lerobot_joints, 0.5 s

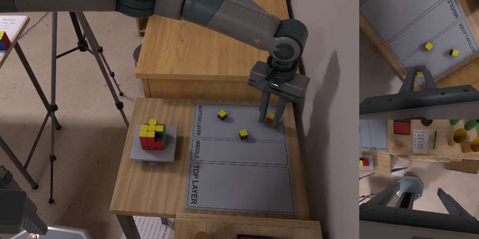R joints 100 36 -78 131 -72 98 -83, 422 -132 1196, 0 0 -100, 0 -100 0, 128. L joints 71 36 -81 50 -100 79 82, 749 414 883, 0 0 -100, -93 37 0, 26. Torso joints 815. Base. Camera 648 -197 1603, -14 62 -77, 98 17 -5
{"right_j1.pos": 100.3, "right_j2.pos": 36.0, "right_j3.pos": -78.2, "right_j4.pos": 131.3, "right_j5.pos": -71.9, "right_j6.pos": 97.7, "right_j7.pos": -82.5, "right_grip.pos": 100, "left_j1.pos": 71.1, "left_j2.pos": 35.9, "left_j3.pos": -80.9, "left_j4.pos": 50.4, "left_j5.pos": -100.4, "left_j6.pos": 78.6, "left_j7.pos": 82.3, "left_grip.pos": 20, "t1.pos": 814.7, "forward.pos": 0.0, "left.pos": 0.0, "turn_left.pos": 0.0}

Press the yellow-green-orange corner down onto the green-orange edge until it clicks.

{"right_j1.pos": 100.3, "right_j2.pos": 36.0, "right_j3.pos": -78.2, "right_j4.pos": 131.3, "right_j5.pos": -71.9, "right_j6.pos": 97.7, "right_j7.pos": -82.6, "right_grip.pos": 100, "left_j1.pos": 71.2, "left_j2.pos": 35.8, "left_j3.pos": -80.9, "left_j4.pos": 50.2, "left_j5.pos": -100.3, "left_j6.pos": 78.6, "left_j7.pos": 82.2, "left_grip.pos": 9, "t1.pos": 814.8, "forward.pos": 0.1, "left.pos": 0.0, "turn_left.pos": 0.0}
